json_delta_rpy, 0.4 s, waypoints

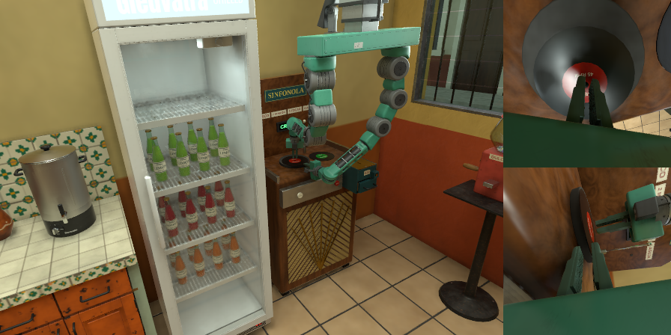R 312 93 948, 99 0 -11, 11 0 99, 16. L 429 86 957, 8 -6 -99, -59 -80 0, 9. Base. Camera -1192 1178 1760, 83 -39 -40, -45 -89 -7

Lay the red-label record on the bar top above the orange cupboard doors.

{"right": {"position": {"x": 5.1, "y": -0.6, "z": -1.6}, "rotation": {"roll": -0.1, "pitch": 0.1, "yaw": 0.0}}, "left": {"position": {"x": 0.9, "y": 0.0, "z": -9.0}, "rotation": {"roll": -0.5, "pitch": -0.4, "yaw": 0.0}, "grip": 0.00}, "base": {"forward": 0.0, "left": -0.3, "turn_left": 0.0}}
